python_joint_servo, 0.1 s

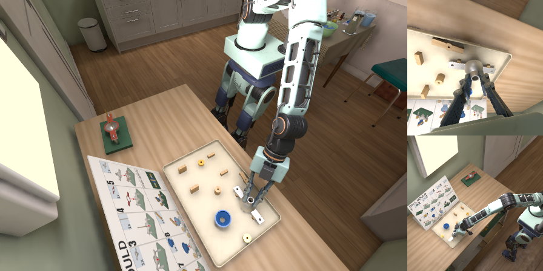R joints -63 57 -8 81 -15 21 43, 438 552 66, 36 22 -91, -51 86 1, 23. Torso joints 450. Base. Camera 698 635 695, -33 -49 -80, -85 53 3
arm.servo_j([-1.098, 0.987, -0.133, 1.420, -0.263, 0.366, 0.745])
arm.gripper.move(0.023)
torso.move(0.450)
base.move(0.000, 0.000, 0.000)

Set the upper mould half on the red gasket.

arm.servo_j([-1.095, 0.971, -0.131, 1.429, -0.264, 0.372, 0.740])
arm.gripper.move(0.000)
